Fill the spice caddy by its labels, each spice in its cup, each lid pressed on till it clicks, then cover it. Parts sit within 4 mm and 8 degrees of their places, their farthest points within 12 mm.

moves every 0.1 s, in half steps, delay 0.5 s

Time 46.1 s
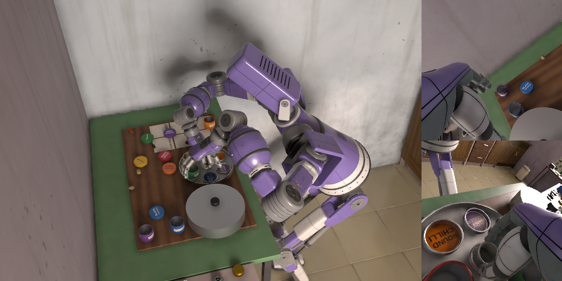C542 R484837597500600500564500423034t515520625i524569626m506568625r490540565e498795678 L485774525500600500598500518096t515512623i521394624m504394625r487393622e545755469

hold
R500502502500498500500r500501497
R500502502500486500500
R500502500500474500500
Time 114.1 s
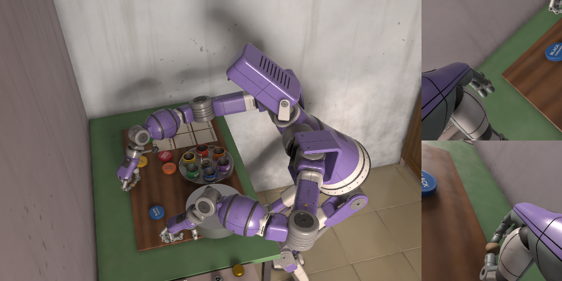C542 R410839569499600500443500418008t518529606i518560608m506544563r490542556e482792634 L465819487500600500600500501079t515501625i524407626m506406626r490460566e559777460

R598492525m500500501e527494574
R600500525r500500501e527496564
R600504525
R598512525
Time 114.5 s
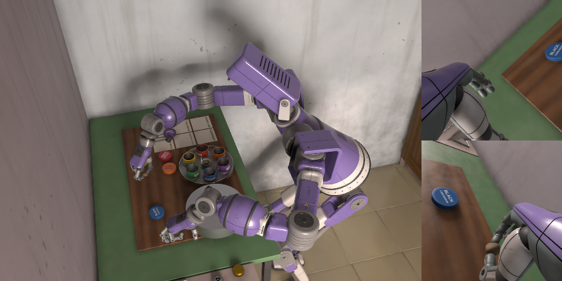C542 R428830574498600500443499418008t518529606i518560608m506545563r490543556e485790653 L465819488500600500600500501079t515501625i524407626m506406626r490460566e559777460

R595516524
R580518519
R565520516
R541516509
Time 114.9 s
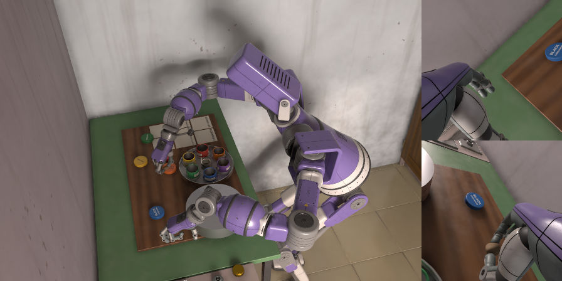C542 R448829579499600500443499418008t518529606i518560608m506545564r490543557e491789668 L465819488500600500600500501079t515501625i524407626m506406626r490460566e559777460

R524512505
R511506502
hold
R500502500500498498500
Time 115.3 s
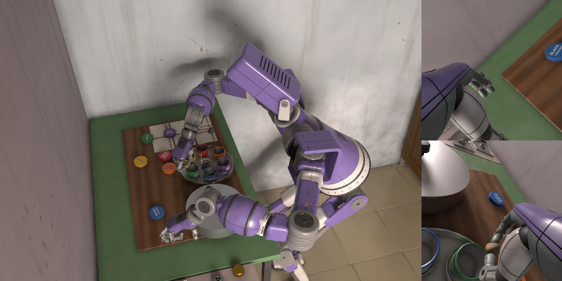C542 R466833583499600500443499418008t518529606i518560608m506545564r490543557e497791677 L465819488500600500600500501079t515501625i524407626m506406626r490460566e559777460

hold
R498500500
Ri501496498
R500498500t500501500i500498500
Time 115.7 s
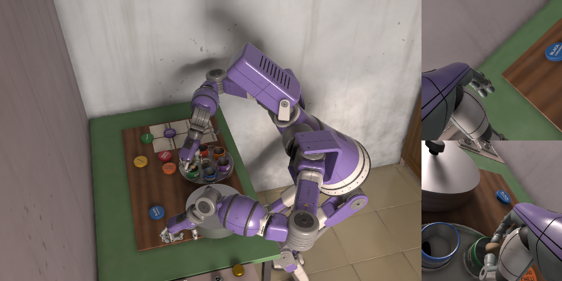C542 R469834584499600500443500418008t518529606i518560608m506545564r490543557e498792678 L465819488500600500600500501079t515501625i524407626m506406626r490460566e559777460

Rt500499500i500501500
R502498500t500498500
Rt500497500i500502499
R500496500t500497500i500502499
R500494500t499495500i499507499m500500502r500499501
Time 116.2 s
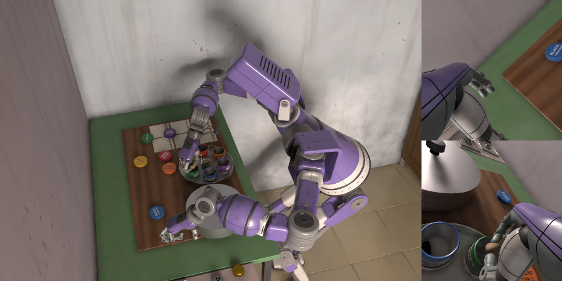C542 R469834584500600500444500417008t518529606i518560609m506545564r490543557e498792678 L465819488500600500600500501079t515501625i524407626m506406626r490460566e559777460

R500480500t497491500i498512499m500499505r500498504
R505462503500498500500t498493500i499511500m500499507r500499505e498474502
R516442515500492502500t499497500m500500506r500499506
R526434527500484500500m500500505r500499505
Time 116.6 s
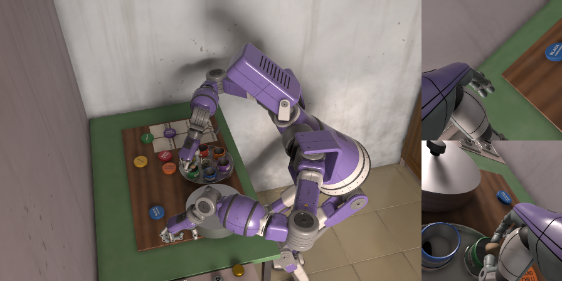C542 R469834584500600500444500417012t518526607i518562608m506545564r490543557e498792678 L465819488500600500600500501079t515501625i524407626m506406626r490460566e559777460

R537452539500478500500
R540478542502474500500
R535494535502478500500
R523500521500486498500
